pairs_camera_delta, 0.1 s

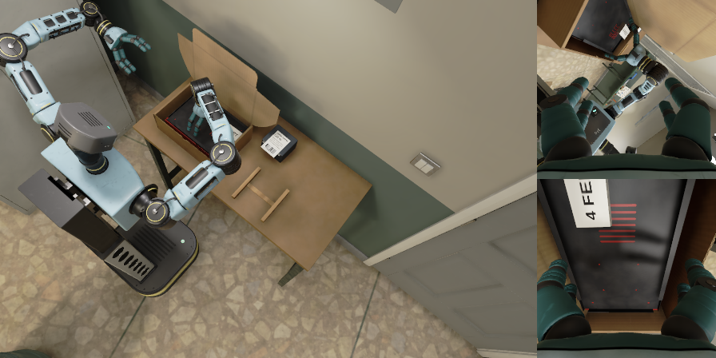R -263 -247 1534, -9 38 92, -62 70 -35, 112, tips 19 -81 122, 19 79 122, -19 80 122, -19 -80 122. L -493 -454 1383, 71 66 24, 67 -55 -49, 99, tips 19 58 131, 19 -57 131, -19 -58 131, -19 57 131. Base. Camera 1486, 10 -38 -92

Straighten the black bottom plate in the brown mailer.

R: position x=+3 y=-2 z=+39 rotation rx=-0.2 ry=-0.1 rz=+0.4 thumb thumb_x=+0 thumb_y=+0 thumb_z=+0 index index_x=+0 index_y=+1 index_z=+0 middle middle_x=+0 middle_y=+0 middle_z=+0 ring ring_x=+0 ring_y=+0 ring_z=+0 | L: position x=+0 y=+0 z=+0 grip=+1 thumb thumb_x=+0 thumb_y=+0 thumb_z=+0 index index_x=+0 index_y=+0 index_z=+0 middle middle_x=+0 middle_y=+0 middle_z=+0 ring ring_x=+0 ring_y=+0 ring_z=+0 | base forward=+0 left=+0 turn_left=+0.0
